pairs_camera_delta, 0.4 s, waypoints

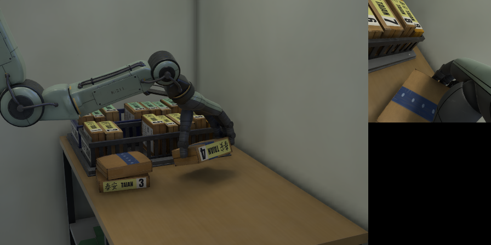R 53 65 1347, 11 98 18, 73 -21 66, 115, tips 20 -16 145, 27 131 145, 5 130 148, -16 129 144. Base. Camera 521, -1 -96 -27

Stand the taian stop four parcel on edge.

position x=+41 y=-3 z=+12 rotation rx=-21.3 ry=+1.9 rz=-20.6 grip=-3 thumb thumb_x=-2 thumb_y=+10 thumb_z=+2 index index_x=+0 index_y=-6 index_z=+2 middle middle_x=+0 middle_y=-7 middle_z=+1 ring ring_x=+0 ring_y=-5 ring_z=+1 | base forward=+0 left=+0 turn_left=+0.0
